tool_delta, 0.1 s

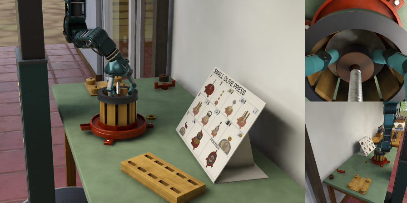R -120 579 1606, 1 100 -1, -100 1 -6, 54, tips 0 -38 152, 29 17 152, -30 18 152. Base. Camera 723, 1 35 94, 100 -3 0

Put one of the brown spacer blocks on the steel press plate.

R500500497500500500503t500501500i503502500m496502500 B500500500
